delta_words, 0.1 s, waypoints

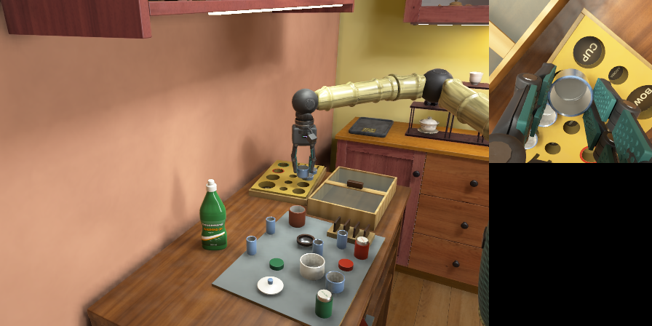R 197 545 1287, 1 100 -1, -100 1 6, 42. Camera 1408, -1 38 92, 100 2 0

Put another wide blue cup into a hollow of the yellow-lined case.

R right 7 down 31 away 16 tipaway 0 close 6
